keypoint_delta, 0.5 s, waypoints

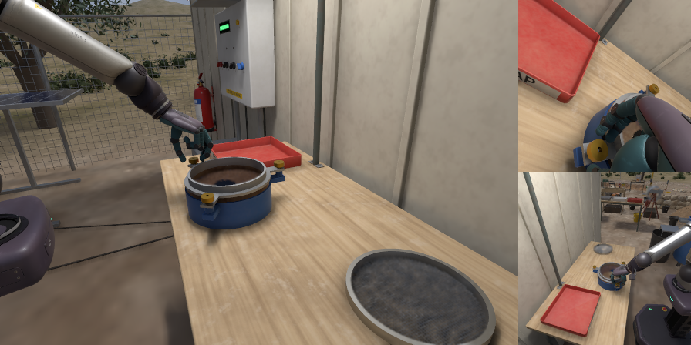R -190 254 740, -1 100 0, 98 1 21, 35, tips 15 22 124, 24 72 125, 6 71 125, -10 40 66, -22 39 59. Base. Camera 1162, -2 39 92, 100 4 0

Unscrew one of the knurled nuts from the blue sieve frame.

R500501500525501552480500450t500500500i500501500m500501500r500500499l500500500 B500499500
